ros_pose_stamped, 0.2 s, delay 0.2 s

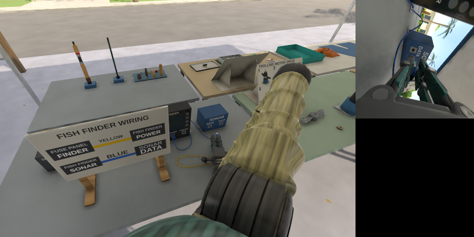R 287 -667 60, 55 -84 -3, 2 -2 100, 13. Base. Head -53 42. Camera 100 -68 748, 45 -59 -67, -80 -60 0
pose: {position: {x: 0.2869, y: -0.6666, z: 0.0601}, orientation: {x: 0.685, y: 0.207, z: 0.198, w: 0.669}}
gripper: {position: 0.0130}
base: {forward: 0.0000, left: 0.0000, turn_left: 0.000}
head: {pan: -0.927, tilt: 0.733}

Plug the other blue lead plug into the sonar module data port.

pose: {position: {x: 0.2979, y: -0.6742, z: 0.0521}, orientation: {x: 0.685, y: 0.208, z: 0.197, w: 0.670}}
gripper: {position: 0.0003}
base: {forward: 0.0001, left: 0.0000, turn_left: 0.000}
head: {pan: -0.925, tilt: 0.734}
